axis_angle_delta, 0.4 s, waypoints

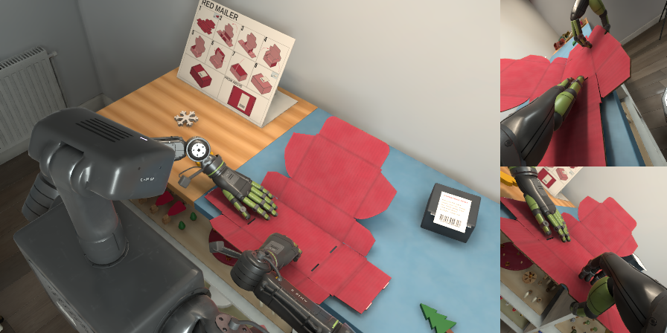R 381 -57 891, 21 4 -98, 96 20 22, 47, tips 14 6 124, 21 67 125, 4 69 125, -12 67 122, -28 70 109. L 468 146 832, 6 -18 -98, -22 96 -19, 31, tips 56 -104 74, 27 -145 94, 4 -156 99, -18 -144 98, -40 -123 85. Base. Camera -141 -454 1893, 51 47 -72, 68 -74 0

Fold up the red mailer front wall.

right position: 1.9 -0.5 0.6; rotation: -0.12 0.89 -0.45 16.2; gripper: 3.1; thumb: 0.1 0.1 0.1; index: 0.0 -0.8 0.0; middle: 0.0 -0.8 0.1; ring: 0.0 -0.8 0.0; little: 0.0 -0.8 0.0
left position: -0.3 0.3 -0.8; rotation: 0.89 0.43 -0.15 2.6; gripper: 1.5; thumb: 0.0 0.0 0.0; index: 0.1 0.6 0.7; middle: 0.1 1.1 1.2; ring: 0.0 0.1 0.2; little: 0.0 0.0 0.0
base: 0.0 0.0 0.0
